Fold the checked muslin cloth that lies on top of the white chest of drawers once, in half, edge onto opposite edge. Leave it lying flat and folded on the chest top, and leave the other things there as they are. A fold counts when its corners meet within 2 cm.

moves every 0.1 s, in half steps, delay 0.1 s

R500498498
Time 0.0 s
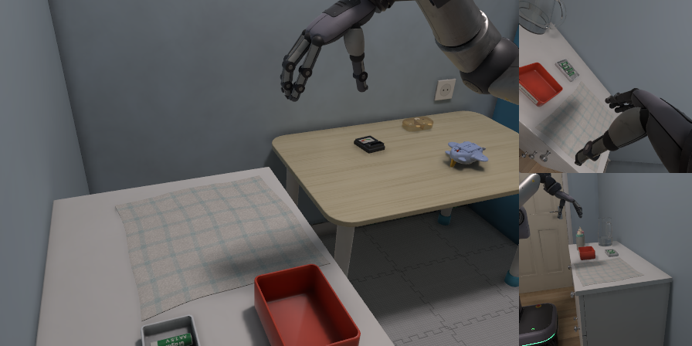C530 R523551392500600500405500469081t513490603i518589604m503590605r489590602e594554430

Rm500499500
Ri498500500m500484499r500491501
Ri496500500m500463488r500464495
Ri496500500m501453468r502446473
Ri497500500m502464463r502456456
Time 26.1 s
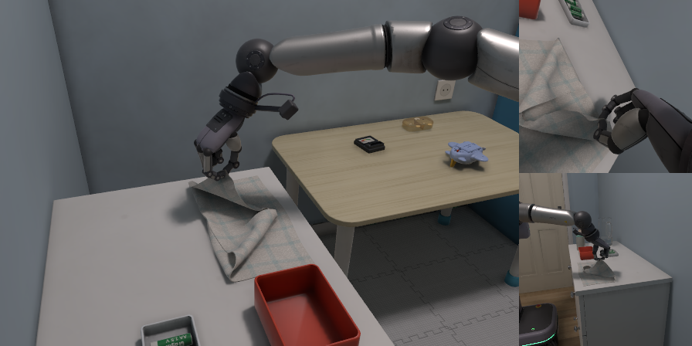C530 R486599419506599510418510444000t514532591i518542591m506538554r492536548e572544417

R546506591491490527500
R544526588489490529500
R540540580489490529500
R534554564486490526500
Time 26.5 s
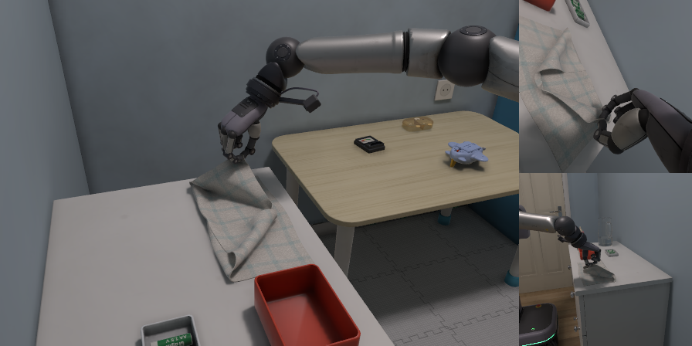C530 R492600433491599504421495439000t514532591i518542591m506538554r492536548e582549425

R528558551484490526500
R522558538482490525500
R515552529482492525500
R507534517487494520500
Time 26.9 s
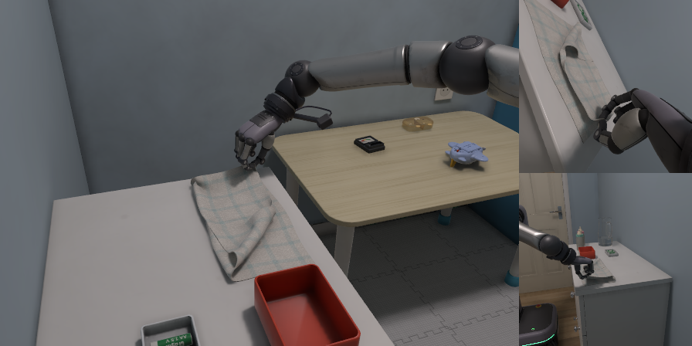C530 R496610442477597494426479436000t514532591i518542591m506538554r492536548e584553426

hold
hold
hold
hold
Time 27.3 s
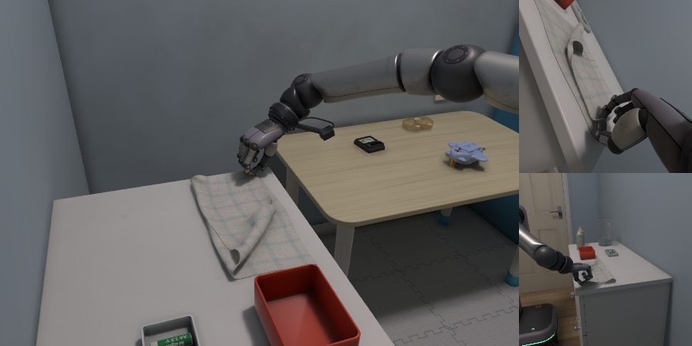C530 R496613443471595489429471436000t514532591i518542591m506538554r492536548e581556424

hold
R502498498t501503498i499496497m500500501r500500501
R504498501t501497499i499503499m500499504r500499503
R508498503t501491501i498514500m500500505r500498506
R511498506t501489501i498517501m500500504r500498506
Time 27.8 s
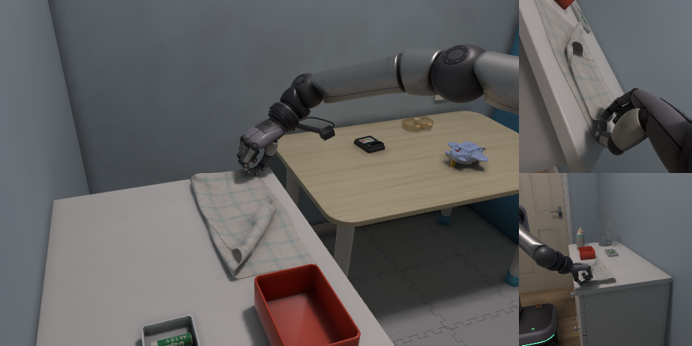C530 R496613443471595489429471436000t514530590i516543591m506537556r492535550e581556424

R513498508t500490501i498514501m500500505
R515498509t500495499r500500502
R516494511
R517490509500502498500
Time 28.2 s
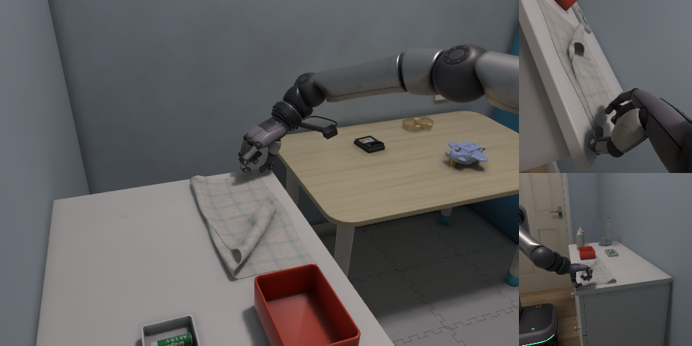C530 R498613445471595489429471436015t514520591i514559592m506537562r492534555e581556424

R510474500502512490500
R501460484503522482500
R487444455504532476500i500499500
R473438431504536476500
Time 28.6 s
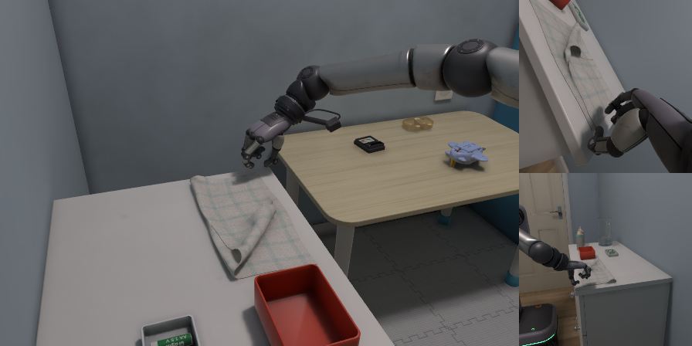C530 R500610445476597491423476441016t514520590i514560592m506537562r492534555e586554427

R464440411506538477500
R458452398506538475500
R457466392506538475500
R456480387504538474500
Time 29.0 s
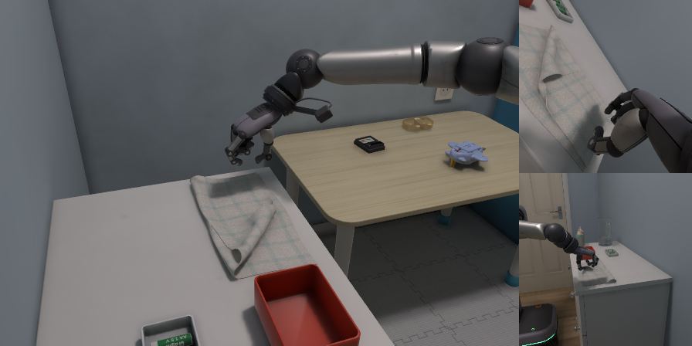C530 R495602431489599497410489457015t514520590i514559592m506537562r492534555e592554429

R456492387504538474500
R456502385505538472500
R458514388505538472500e421470452
R461524392505540472500e418476444
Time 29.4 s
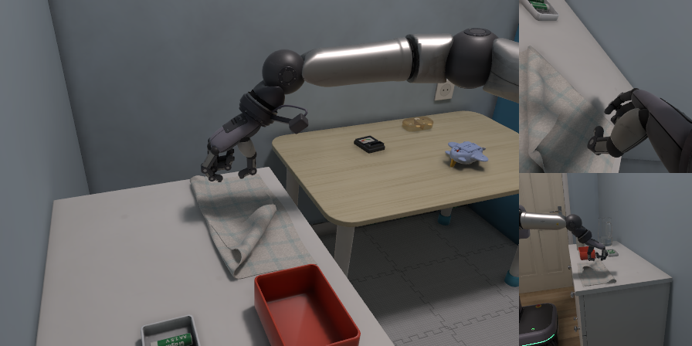C530 R488600413504600501403504476015t514520590i514559592m506537562r492534555e584550426

R469532416502540474500
R477534441502538474500
R489526470503526482500
R494514487502514490500
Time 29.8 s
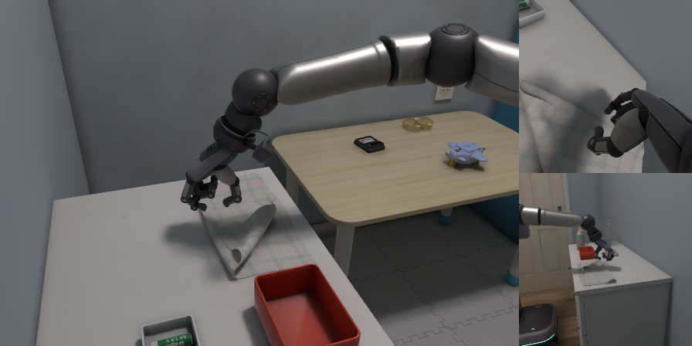C530 R483606400519598500402519498015t514520590i514559592m506537562r492534555e572547417

R501504496
hold
hold
hold
R525510498
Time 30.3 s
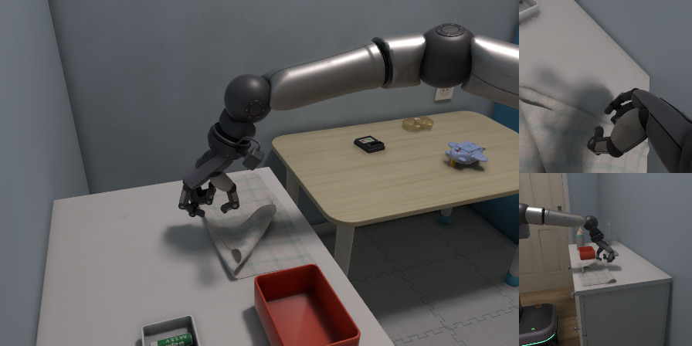C530 R483607399522598500402522501015t514520590i514559592m506537562r492534555e569546414

R545522499
R549532500
R536532500
R520526499
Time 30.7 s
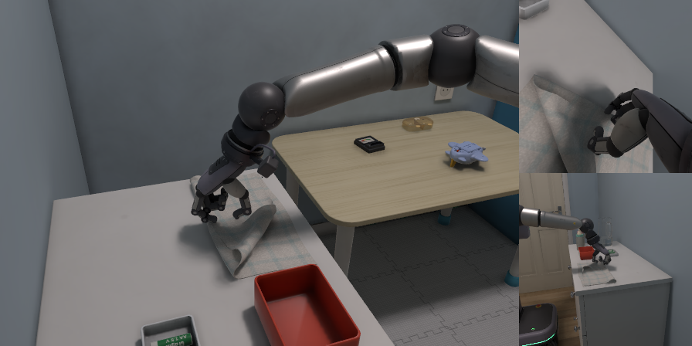C530 R488610399521598500402521501015t514520590i514559592m506537562r492534555e573547418

R508520499
R498510500
R492504501
R488498502
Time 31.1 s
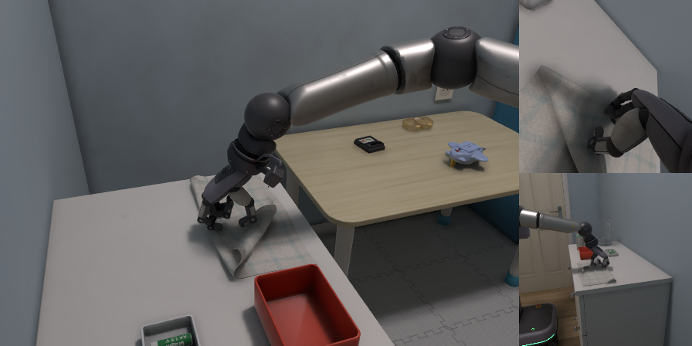C530 R489614400522598500402522501015t514520590i514559592m506537562r492534555e574548419

R483498503
R481498505
R481498505
R485494504
